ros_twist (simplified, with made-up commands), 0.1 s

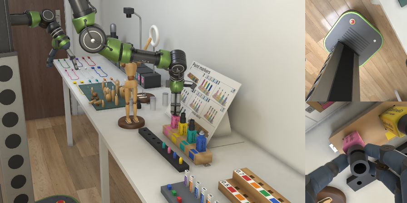R 500 -383 118, -6 -5 -100, -67 -74 8, 15, tips 0 -16 144, 12 18 146, -12 13 146. L 236 160 243, 0 0 -100, 57 -82 0, 126, tips 0 75 145, 12 -74 147, -12 -74 147. Base. Camera -486 -1502 697, 57 75 -34, 79 -61 1

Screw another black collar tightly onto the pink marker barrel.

right_twist: {linear: {x: -0.001, y: 0.001, z: -0.009}, angular: {x: 0.05, y: -0.04, z: -1.85}}
right_gripper: {position: 0.000}
right_thumb: {thumb_x: 0.000, thumb_y: 0.000, thumb_z: 0.000}
right_index: {index_x: 0.000, index_y: 0.000, index_z: 0.000}
right_middle: {middle_x: 0.000, middle_y: 0.000, middle_z: 0.000}
left_twist: {linear: {x: 0.000, y: 0.000, z: 0.000}, angular: {x: 0.00, y: 0.00, z: 0.00}}
left_gripper: {position: 0.126}
left_thumb: {thumb_x: 0.000, thumb_y: 0.000, thumb_z: 0.000}
left_index: {index_x: 0.000, index_y: 0.000, index_z: 0.000}
left_middle: {middle_x: 0.000, middle_y: 0.000, middle_z: 0.000}
cmd_vel: {linear: {x: 0.000, y: 0.000}, angular: {z: 0.00}}
